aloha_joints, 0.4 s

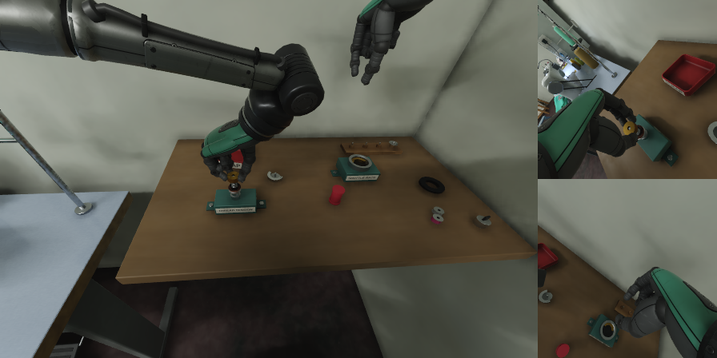R joints 106 53 -58 98 -108 97 -142, 566 -247 1119, 0 0 -100, 100 0 0, 15, tips 15 25 124, 15 68 125, 6 44 74, -10 40 66, -22 39 60. L joints 131 5 -111 91 96 -103 141, 493 3 956, 1 1 -100, -44 -90 -1, 15, tips 14 -30 124, 24 -59 126, 6 -62 125, -10 -42 56, -22 -42 51. Torso joints 181. Base. Camera 178 -14 1230, 72 -13 -68, -15 -99 3
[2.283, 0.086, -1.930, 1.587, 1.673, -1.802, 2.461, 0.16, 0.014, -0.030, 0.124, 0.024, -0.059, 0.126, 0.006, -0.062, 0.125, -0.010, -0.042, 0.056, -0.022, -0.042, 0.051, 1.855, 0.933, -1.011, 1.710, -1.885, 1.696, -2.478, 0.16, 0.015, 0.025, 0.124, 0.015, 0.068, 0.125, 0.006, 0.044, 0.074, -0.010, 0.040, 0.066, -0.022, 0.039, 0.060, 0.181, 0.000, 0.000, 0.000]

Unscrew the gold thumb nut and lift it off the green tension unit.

[2.198, -0.026, -1.928, 1.274, 1.902, -1.997, 2.843, 0.00, 0.019, -0.052, 0.116, 0.022, -0.048, 0.121, 0.005, -0.053, 0.121, -0.010, -0.042, 0.056, -0.021, -0.041, 0.052, 1.855, 0.934, -1.010, 1.712, -1.884, 1.697, -2.477, 0.16, 0.015, 0.025, 0.124, 0.015, 0.068, 0.125, 0.006, 0.044, 0.075, -0.009, 0.040, 0.066, -0.021, 0.039, 0.059, 0.181, 0.000, 0.000, 0.000]
